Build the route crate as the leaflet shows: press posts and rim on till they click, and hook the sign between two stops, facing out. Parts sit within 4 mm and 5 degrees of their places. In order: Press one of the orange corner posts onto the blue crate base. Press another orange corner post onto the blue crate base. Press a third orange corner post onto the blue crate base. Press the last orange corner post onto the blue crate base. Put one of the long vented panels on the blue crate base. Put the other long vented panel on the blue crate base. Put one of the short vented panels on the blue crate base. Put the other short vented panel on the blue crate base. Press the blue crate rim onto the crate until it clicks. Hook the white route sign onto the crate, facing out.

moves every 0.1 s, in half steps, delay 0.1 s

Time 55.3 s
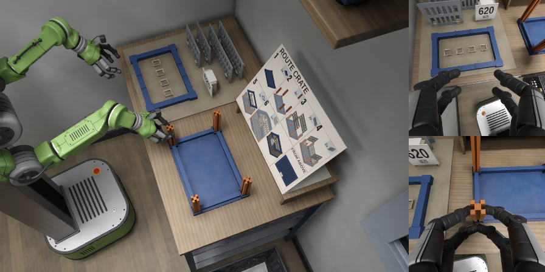C561 R460783408556580519533500405016t518486646i518518646m482505642r482495642e361736354 L409763471555583509517500401059t518537647i518463647m482463647r482537647e308739440

R497538497
R498534499
R498520499
R497504497
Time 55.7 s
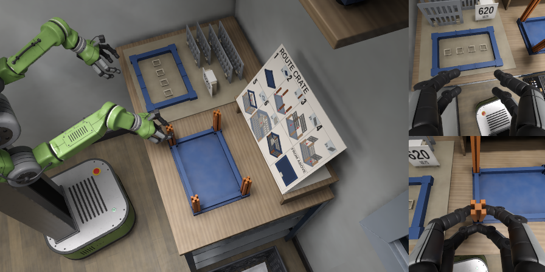C561 R460783408558579520533500405016t519487645i518518646m482505642r482495642e360736353 L408763471556583510517500401059t518537647i518463647m482463647r482537647e308739440

R499492498
R498484499
R498484499
hold
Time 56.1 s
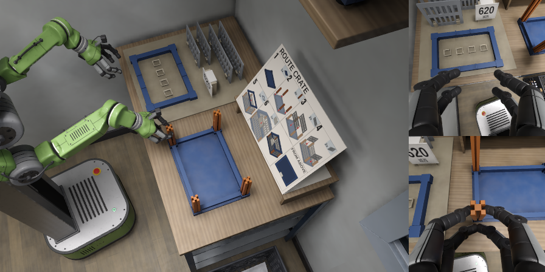C561 R460782407555581519533499406016t518486646i518518646m482505642r482495642e361735354 L409763471555583509517500401059t518537647i518463647m482463647r482537647e308740440

hold
hold
hold
R496502501t500523488i500465482m500476485r500524485
R496508501t500508497i500487496m500491496r500509496
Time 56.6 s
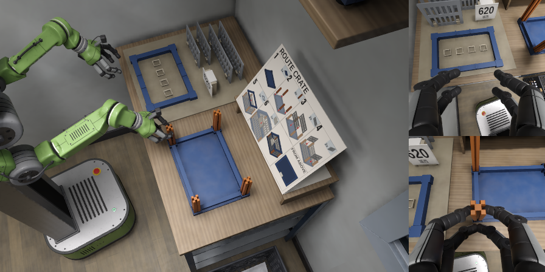C561 R460781407555581519533500405016t518486646i518518646m482505642r482495642e361735354 L409763471555583509517500401059t518537647i518463647m482463647r482537647e308739440

R498506501t500499500i500501500m500501500r500499500
hold
Rt500499500i500501500m500501500r500499500
R498498499t500499500i500502500m500501500r500499500
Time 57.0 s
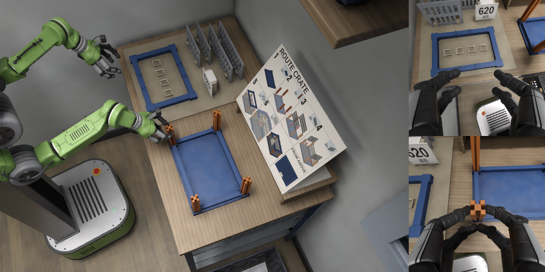C561 R460782408555581519533500405020t518484646i518520647m482507643r482494643e361735354 L409763471555583509517500401059t518537647i518463647m482463647r482537647e308739440

R498480499t500495500i500505500m500507501r500493501
R496458501500498500500t500487499i500512499m500517502r500483502
R488430514500490500500t500483500i500515500m500522503r500477503
R473412529500480500500t500486500i500514500m500522502r500478502
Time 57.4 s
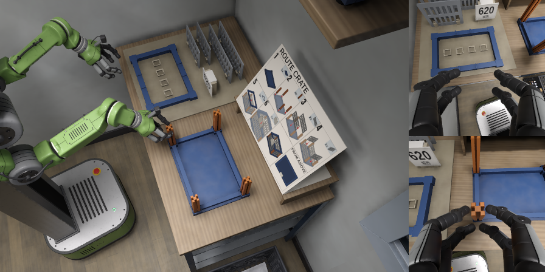C561 R460779408555581519533500406027t518480646i518523647m482511644r482489644e361734354 L409763471555583509517500401059t518537647i518463647m482463647r482537647e308739440

R454428549500464500500i500507500r500485501
R441456566500452500500i500502500
R437472574502446499500m500504500
R437476576502446499500r500498500
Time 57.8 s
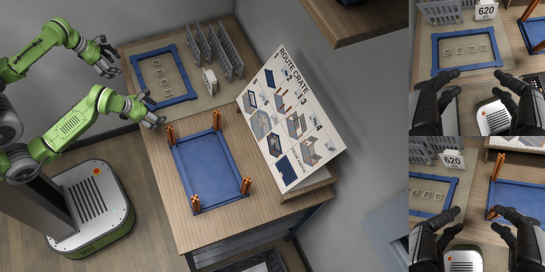C561 R451763418549581532555499417058t518464646i518538647m482535646r482465646e360730352 L409763471555583509517500401059t518537647i518463647m482463647r482537647e308739440

R442476570502450499500
R449480559502456501500
R463486543502468501500
R478492525500480500500
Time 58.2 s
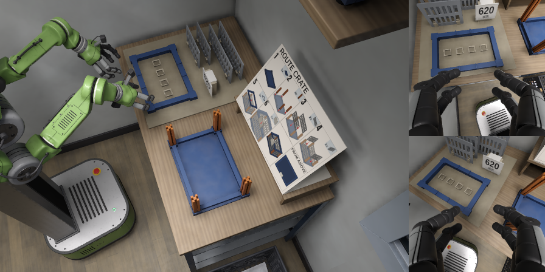C561 R440759432537580547579499439058t518464646i518537647m482537646r482463646e362729352 L409763471555583509517500401059t518537647i518463647m482463647r482537647e308739440

R489494512500490500500
hold
hold
hold
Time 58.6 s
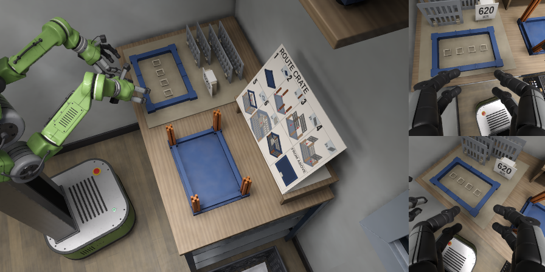C561 R435757437531580552586499449058t518464646i518537647m482537646r482463646e363729353 L409763471555583509517500401059t518537647i518463647m482463647r482537647e308739440

B500500498
B502502492
B504504482
B506506473
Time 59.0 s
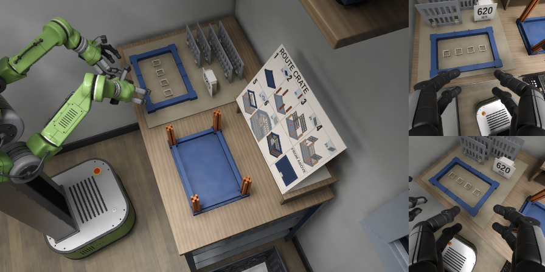C561 R436757436532580551585500448058t518464646i518537647m482537646r482463646e363729353 L410763470556583509515500401059t518537647i518463647m482463647r482537647e308739440

B507507464
B509509456
B511510448
B513512441
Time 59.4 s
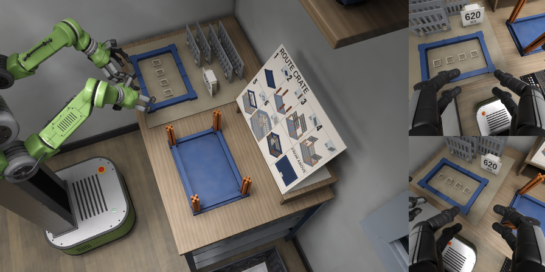C561 R442757427537580547579500438058t518464646i518537647m482537646r482463646e360729354 L421763465556583502503500400059t518537647i518463647m482463647r482537647e315739446

B514513435
B515514429
B516515425
B517515423
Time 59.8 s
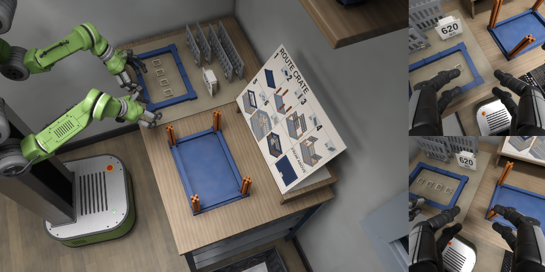C561 R450757411546580538564500423058t518464646i518537647m482537646r482463646e355729356 L436763452555583491483500401059t518537647i518463647m482463647r482537647e328739455

B518515420
B518516419
B517516419
B517516420
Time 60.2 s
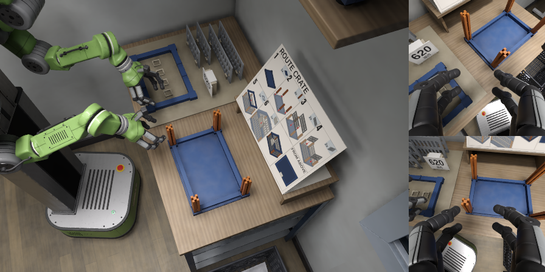C561 R455757390554580526544500410058t518464646i518537647m482537646r482463646e349729360 L452763434551583478460500408059t518537647i518463647m482463647r482537647e347739462

B517515422
B516514426
B515514431
B514513436
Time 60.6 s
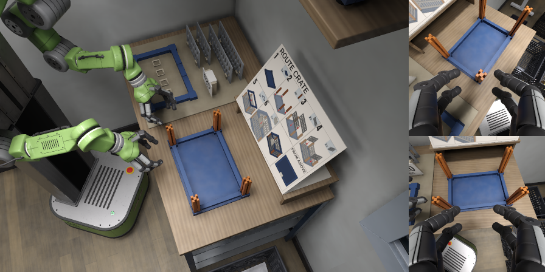C561 R454757370559580513522500402058t518464646i518537647m482537646r482463646e344729365 L462763413545583466440500420059t518537647i518463647m482463647r482537647e367739465

R498500501 B512512442
B511510448
B509509456
B507507465
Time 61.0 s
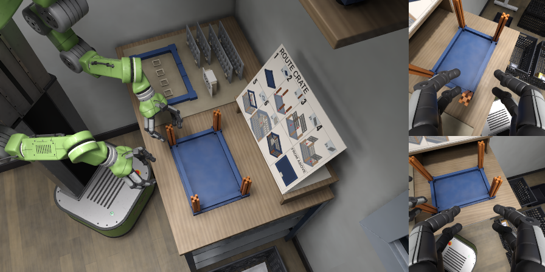C561 R451757355560580503505500400058t518464646i518537647m482537646r482463646e342729369 L466763396538583459427500432059t518537647i518463647m482463647r482537647e382739464

B505505474
B504503483
B502502492
hold
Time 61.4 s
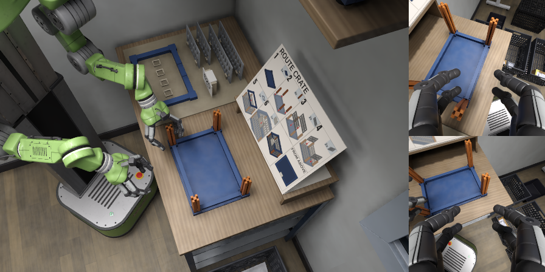C561 R449757349560580499498500400058t518464646i518537647m482537646r482463646e341729371 L466763389535583457422500437059t518537647i518463647m482463647r482537647e389739462

hold
R502498501495496497500 L516490510506500498500t500498500i500502500m500502500r500498500
R510498499489494497500e506512498 L537484518514502498500t500493500i500507500m500507500r500493500
R518498497484492495500e509524495 L557478529528508496500t500491500i500508500m500508500r500492500
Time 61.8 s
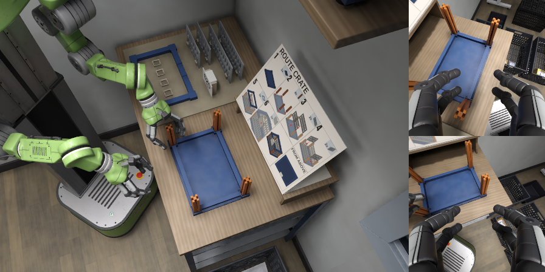C561 R450757349561579497500497400058t518464646i518537647m482537646r482463646e341729371 L469762390536584459422503437057t518536647i518464647m482464647r482537647e390739461

R522498495481492493500e509532495 L574474536539514492500t500491499i500513498m500513498r500487498e535492472
R522498495483496493500e507526496 L581474544546520494500t500499500i500502500m500502500r500498500e574470448
R520496496487500491500e504520499 L580474551548524500500t500497500i500503500m500503500r500497500e582468448
R516496497496506489500e498514501 L583476565539522505500t500488497i500515496m500515496r500485496e578468460
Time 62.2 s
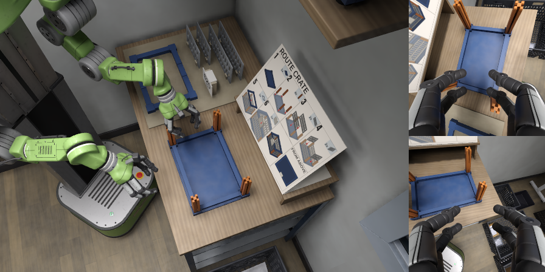C561 R454757348564576491503485401058t518464646i518537647m482537646r482463646e343734370 L482758398536590477417520448038t518528646i518474646m482474646r482527646e403735451

R514496498506512486500e494510502 L581480582528518508500t500498500i500502500m500502500r500498500e572470476
R510498499514518485500e492508502 L575482596514514510500t500494499i500509498m500509498r500491498e563474495
R506500500523520485500 L568486605501510510500t500505502i500493502m500494502r500506502e556480512
R502500501529520487500 L559492612492506509500t500503501e549488525
